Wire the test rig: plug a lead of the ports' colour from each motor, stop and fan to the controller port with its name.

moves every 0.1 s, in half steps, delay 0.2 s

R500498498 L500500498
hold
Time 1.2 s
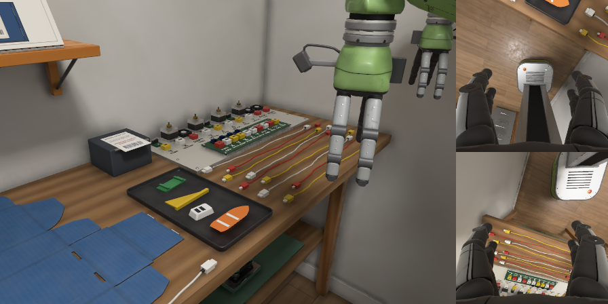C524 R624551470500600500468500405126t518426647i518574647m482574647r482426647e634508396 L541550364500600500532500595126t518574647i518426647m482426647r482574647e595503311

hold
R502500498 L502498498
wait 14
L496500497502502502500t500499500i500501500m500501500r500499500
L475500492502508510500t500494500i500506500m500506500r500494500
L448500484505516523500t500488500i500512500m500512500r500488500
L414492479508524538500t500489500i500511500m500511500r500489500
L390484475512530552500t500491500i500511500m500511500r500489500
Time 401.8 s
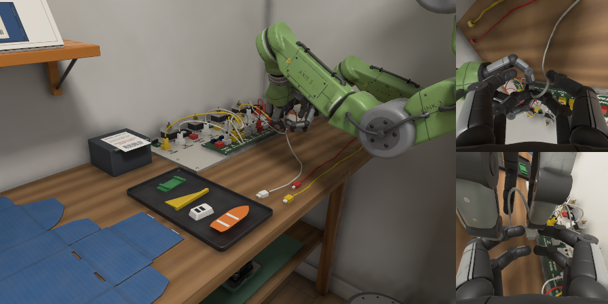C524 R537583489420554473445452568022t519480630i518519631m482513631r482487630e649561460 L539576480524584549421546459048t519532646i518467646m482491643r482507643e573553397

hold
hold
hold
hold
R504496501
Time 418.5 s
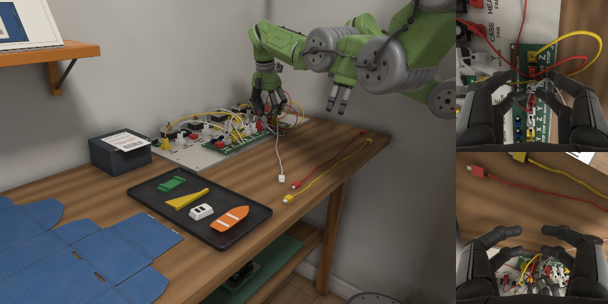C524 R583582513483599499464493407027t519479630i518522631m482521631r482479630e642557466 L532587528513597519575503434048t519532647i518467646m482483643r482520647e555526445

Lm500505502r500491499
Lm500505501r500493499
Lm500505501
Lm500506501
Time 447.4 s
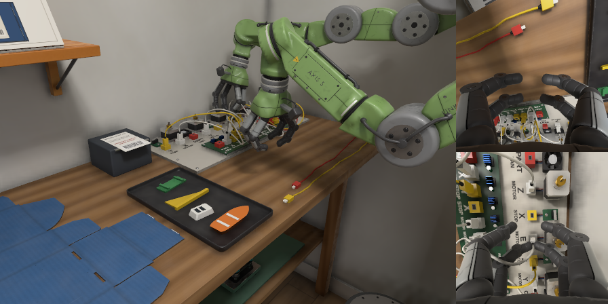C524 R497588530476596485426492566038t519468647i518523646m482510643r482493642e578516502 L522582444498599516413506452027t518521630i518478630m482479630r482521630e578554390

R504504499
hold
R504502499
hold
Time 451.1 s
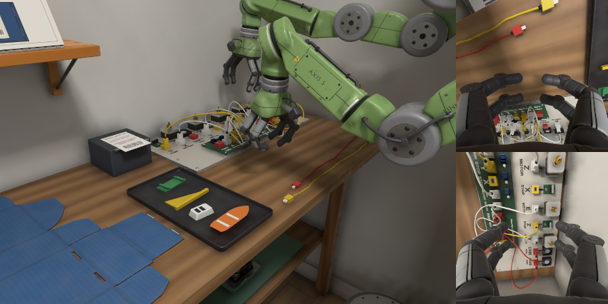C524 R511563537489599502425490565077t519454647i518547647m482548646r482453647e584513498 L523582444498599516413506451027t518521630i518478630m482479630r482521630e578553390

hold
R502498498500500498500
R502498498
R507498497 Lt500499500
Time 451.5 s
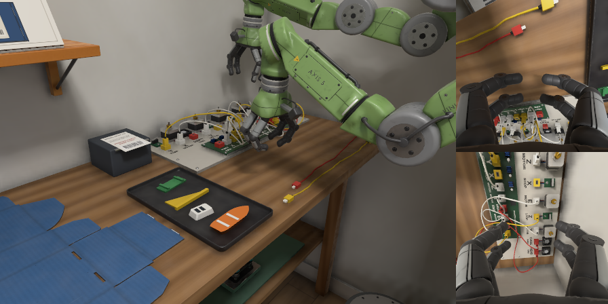C524 R513558538492600503425491565077t519454647i518547647m482547647r482453647e584510498 L523583444498599516413506451027t518521630i518478630m482479630r482521630e578553390

R522498487502500502500 L503498496500488500500t500497500i500504499m500503499r500497499
R542496476505500507500 L503498496500476502500t500499500i500501500m500501500r500499500
R567496462507500509500 L505500495499462504500t500497500i500504499m500504499r500496499
R586494451509500509500 L505500493499450506500t500501501i500500501m500500501r500501501
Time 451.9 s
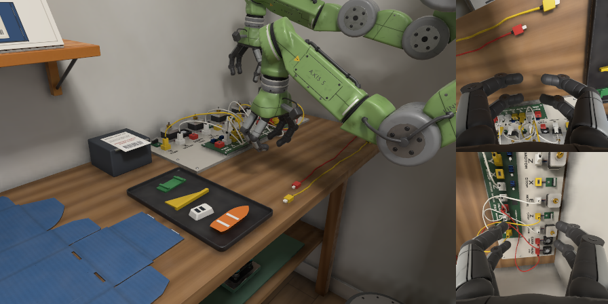C524 R515558537491599505425490565077t519454647i518547647m482547647r482453647e585511497 L522582444497599516416506447024t518520630i518480630m482480630r482520630e578553390

R598494444511498510500 L505498493499444508500m500499501r500501501
R598494444511496510500e596564444 L505498493499444508500e517484484
R597500448509484507500e590568451 L505500493499444506500i500499500
R594508452509470505500 L507502491497442506500
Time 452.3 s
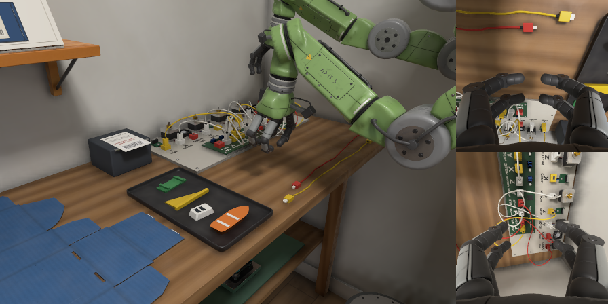C524 R535557525481597513425477563077t519454647i518547647m482547647r482453647e608527483 L523582442487598512444502417024t518520631i518481631m482480631r482520630e582552387

R583518462510458502500 L510500489497442506500
R567522472510450498500 L512498488499444506500
R551528482509444493500 L517500484499444506500
R540528488507444493500 L519500483497442506500
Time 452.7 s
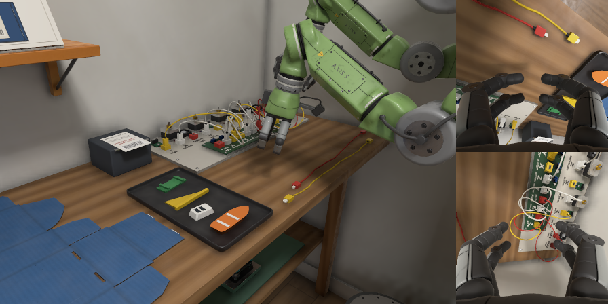C524 R551559517474596514412471538077t519454647i518547647m482547647r482453647e625538474 L524583440480598503482500402025t518520631i518480631m482480631r482520631e584550384

R536528491507444493500 L521498483497442506500
R533528493507444493500e515510494 L523500481499442506500e503490490
R533526493507444493500e511502496 L525504480499444506500e503498490
R537526494507446493500 L524506477499442506500e501496492
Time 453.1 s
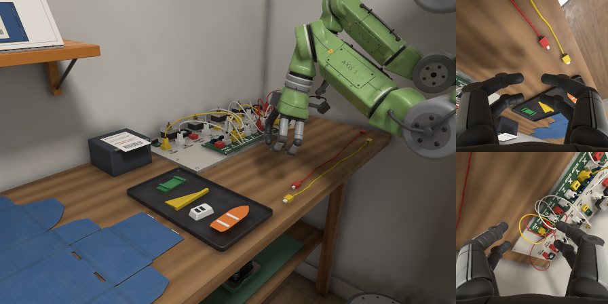C524 R559565515474596509403474498077t519454647i518547647m482547647r482453647e631543472 L528583436476597492524498403025t518520631i518480631m482480631r482520631e585546381

R539526494509446493500 L524516475497442506500
R539528496509444493500 L526528476497442506500
R537526496507444493500 L526544474497446506500
R539528496507446493500 L522556475499452506500
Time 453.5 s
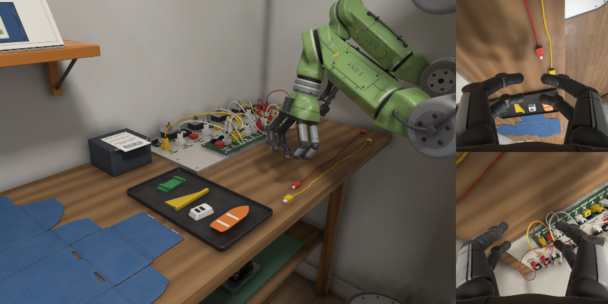C524 R567571514476597505411480458077t519454647i518547647m482547647r482453647e636546470 L533586431478596481561499421025t518520631i518480631m482480631r482520631e586544379

R541528496507446495500 L515548484500470502500
R543528498507444493500e525504484 L507530493500488500500
R543526498509444493500 L502512498
R541526496509446493500 Le502522498
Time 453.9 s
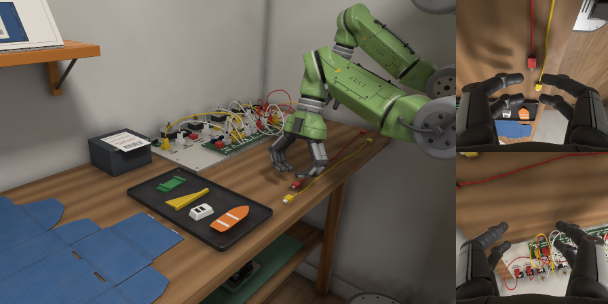C524 R575577513479598501434486426077t519454647i518547647m482547647r482453647e641549467 L536596428481595475578500437025t518520631i518480631m482480631r482520631e587545377

R535522497507456495500e516504486 Le500522500
R525516498505466497500
R514508498502482498500
hold
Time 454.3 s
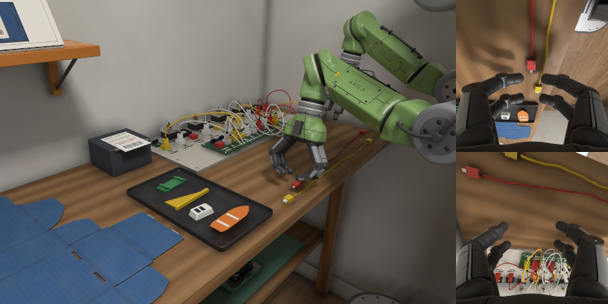C524 R582582513482598499462492408077t519454647i518547647m482547647r482453647e644550464 L537596428481595476578500437025t518520631i518480631m482480631r482520631e587548377

hold
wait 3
R498500500
hold
hold
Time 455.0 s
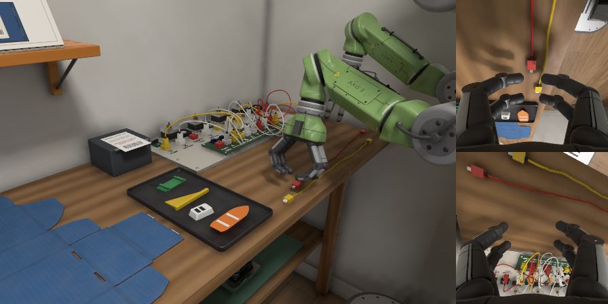C524 R583582513483598499464493407077t519454647i518547647m482547647r482453647e644550464 L537596428481595475578500437025t518520631i518480631m482480631r482520631e587548377

hold
L498516502
L495532505502498500500
L495532503
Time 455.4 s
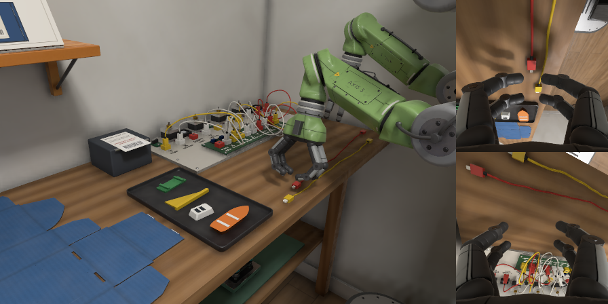C524 R583582513483598499464493407077t519454647i518547647m482547647r482453647e644550464 L536597428481595475578500437025t518520631i518480631m482480631r482520631e587548377

L498524502
L498514502
L497508504
L498506502
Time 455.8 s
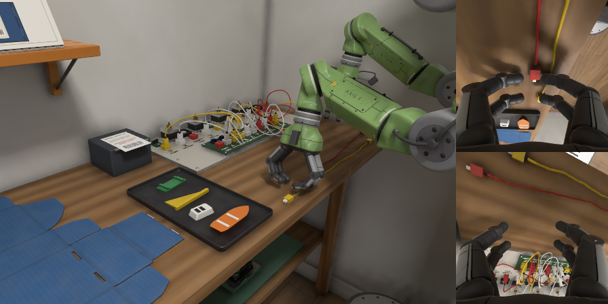C524 R583582513483598499464493407077t519454647i518547647m482547647r482453647e644550464 L535603429481595476578500438025t518520631i518480631m482480631r482520631e587551378

L500506500
hold
hold
Lt500495500i500505500m500505500r500495500
hold
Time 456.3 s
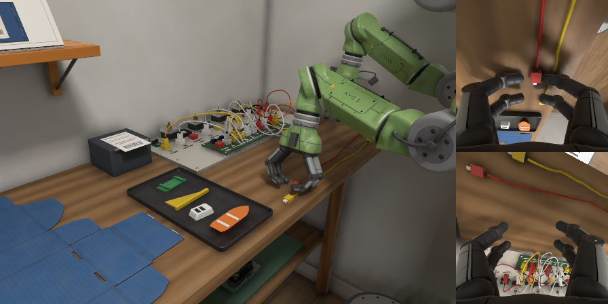C524 R583582513482598499464493407077t519454647i518547647m482547647r482453647e644550464 L535603429481595476578500438025t518520630i518480630m482480631r482520631e587551378

Lm500505500r500495500
Lt500497501i500504501m500505500r500495500
Li500504501m500505500r500495500
Lt500497501i500504501m500505500r500495500
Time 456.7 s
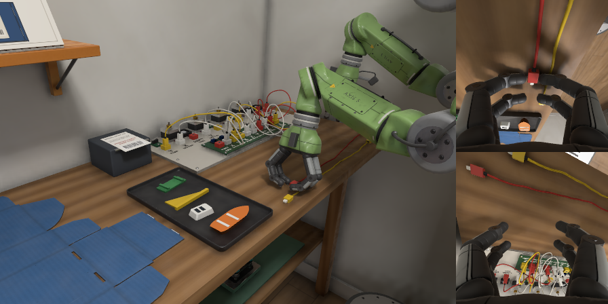C524 R583582513482598499464493407077t519454647i518547647m482547647r482453647e644550464 L535604429481595476578500438015t518516630i518485630m482485631r482515631e587551378

L500502498t500502500i500499500m500505500r500495500
Lm500505500r500495500
Lm500505500r500495500
Lm500505500r500495500
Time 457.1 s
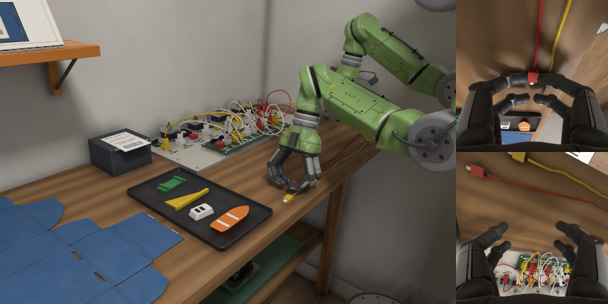C524 R583582513482598499464493407077t519454647i518547647m482547647r482453647e644550464 L535603429481595476578500438013t518515630i518486630m482491631r482509631e587551378

Lm500506500r500495500
Lm500506499r500494499
Lt500497500i500502500m500504497r500496497
Lt500494499i500507498m500508494r500491494
Lt500491497i500511495m500513491r500487491
